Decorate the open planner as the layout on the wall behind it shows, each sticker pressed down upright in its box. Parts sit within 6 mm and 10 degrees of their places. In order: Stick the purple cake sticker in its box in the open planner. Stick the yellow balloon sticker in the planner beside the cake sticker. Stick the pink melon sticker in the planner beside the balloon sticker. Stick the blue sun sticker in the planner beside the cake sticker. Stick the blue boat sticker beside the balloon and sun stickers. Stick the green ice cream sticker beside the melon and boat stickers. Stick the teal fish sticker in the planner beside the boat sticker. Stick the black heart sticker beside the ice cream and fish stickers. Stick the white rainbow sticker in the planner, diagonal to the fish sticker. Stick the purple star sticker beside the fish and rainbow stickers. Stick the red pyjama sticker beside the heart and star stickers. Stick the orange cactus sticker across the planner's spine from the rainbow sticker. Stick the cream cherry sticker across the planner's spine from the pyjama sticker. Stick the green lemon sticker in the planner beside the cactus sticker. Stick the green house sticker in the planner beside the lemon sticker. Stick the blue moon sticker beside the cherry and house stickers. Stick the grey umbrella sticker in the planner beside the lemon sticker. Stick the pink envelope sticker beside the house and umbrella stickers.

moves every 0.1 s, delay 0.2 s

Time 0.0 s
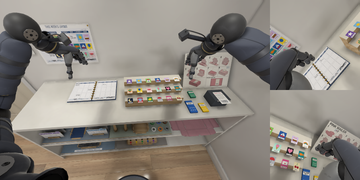C545 R564569354500600500522500597096t515488623i521606624m504606625r487607622l472604602e614552280 L433569355500600500478500403096t515512623i521394624m504394625r487393622l472396602e382575294 E513545

hold
B500500502
B500500507
B500500515
B500500523
L498500500 B500500531
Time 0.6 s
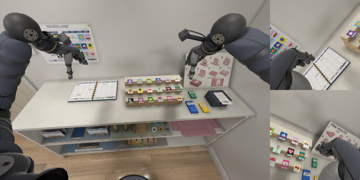C545 R564569354500600500522500597096t515488623i521606624m504606625r487607622l472604602e614552280 L433569355500600500478500403096t515512623i521394624m504394625r487393622l472396602e382575294 E513545

R498500500 B500500537
L499500499 B500500544
B500500550
R499499500 B500500556
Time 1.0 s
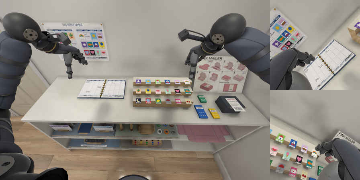C545 R564569355500600500522500597096t515488623i521606624m504606625r487607622l472604602e615552279 L433569355500600500478500403096t515512623i521394624m504394625r487393622l472396602e384575295 E513545

B500500561
L499500500 B500500566
B500500570
L499500499 B500500574
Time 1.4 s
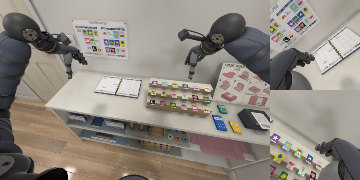C545 R564569355500600500522500597096t515488623i521606624m504606625r487607622l472604602e615552278 L433569355500600500478500403096t515512623i521394624m504394625r487393622l472396602e384575296 E513545

B500500577
R499500500 B500500580
B500500583
B500500585
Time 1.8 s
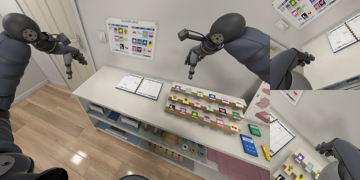C545 R563569355500600500522500597096t515488623i521606624m504606625r487607622l472604602e616552277 L433570355500600500478500403096t515512623i521394624m504394625r487393622l472396602e384575296 E513545

B500500585
B500500584
L500499499 B500500584
B500500583
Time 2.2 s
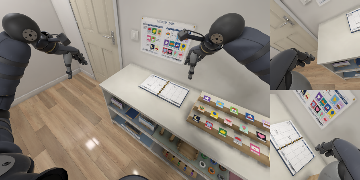C545 R563569355500600500522500597096t515488623i521606624m504606625r487607622l472604602e616552277 L433570355500600500478500403096t515512623i521394624m504394625r487393622l472396602e385575296 E513545

B500500581
B500500578
B500500575
B500500571
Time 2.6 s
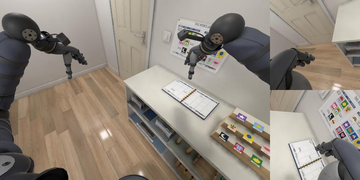C545 R563569355500600500522500597096t515488623i521606624m504606625r487607622l472604602e616552277 L433569355500600500478500403096t515512623i521394624m504394625r487393622l472396602e384575296 E513545

B500500567
R501500499 B500500562
L501500500 B500500556
B500500550
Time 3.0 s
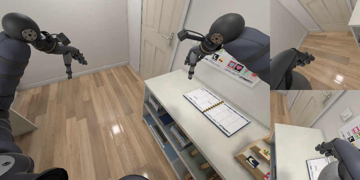C545 R563569355500600500522500597096t515488623i521606624m504606625r487607622l472604602e615552278 L433569355500600500478500403096t515512623i521394624m504394625r487393622l472396602e384575296 E513545

B500500544
R502500499 B500500537
B500500530
B500500523
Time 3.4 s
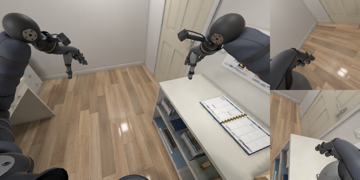C545 R563569355500600500522500597096t515488623i521606624m504606625r487607622l472604602e615552279 L433570355500600500478500403096t515512623i521394624m504394625r487393622l472396602e383575295 E513545

L502500500 B500500516
R502500500 B500500508
B502500502
R501500499 L501499500 B509500500
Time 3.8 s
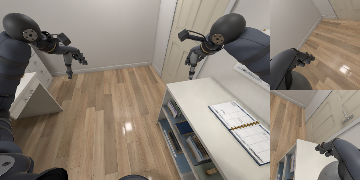C545 R564569355500600500522500597096t515488623i521606624m504606625r487607622l472604602e615552280 L433570355500600500478500403096t515512623i521394624m504394625r487393622l472396602e383575294 E513545

R500500500 B519500499
B530500499
L501503505 B539500498
B547500498
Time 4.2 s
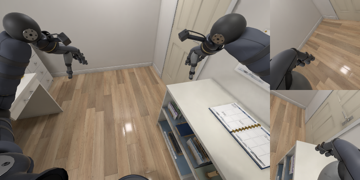C545 R564569355500600501522499597096t515488623i521606624m504606625r487607622l472604602e614552280 L433569356500600501478501403096t515512623i521394624m504394625r487393622l472396602e382575293 E513545

R501501502 B554500498
B560500499
B564500499
B567500498
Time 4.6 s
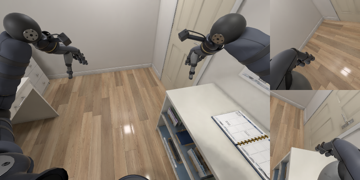C545 R564569355500600500522500597096t515488623i521606624m504606625r487607622l472604602e614552278 L433569355500600500478500403096t515512623i521394624m504394625r487393622l472396602e382575291 E513545

B569500498
B568500498
B566500498
B562500498
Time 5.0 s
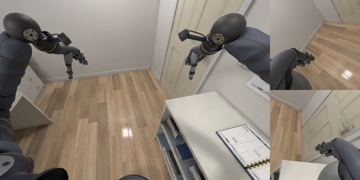C545 R564569354500600500522500597096t515488623i521606624m504606625r487607622l472604602e613552277 L433570355500600500478500403096t515512623i521394624m504394625r487393622l472396602e382575290 E513545

B557500498
B550500499
B543500499
B534500499
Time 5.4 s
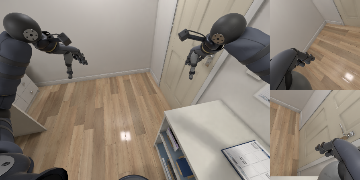C545 R564569354500600500522500597096t515488623i521606624m504606625r487607622l472604602e614552277 L433570355500600500478500403096t515512623i521394624m504394625r487393622l472396602e382575290 E513545

B525500499
B515500500
B505500499
B500500495
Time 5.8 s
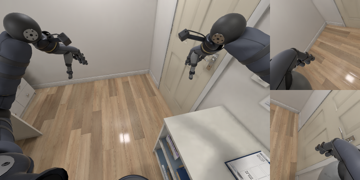C545 R564570354500600500522500597096t515488623i521606624m504606625r487607622l472604602e614552279 L433570355500600500478500403096t515512623i521394624m504394625r487393622l472396602e382575292 E513545

B499500488
B500500479
R502501501 L502501502 B500500470
B500500462
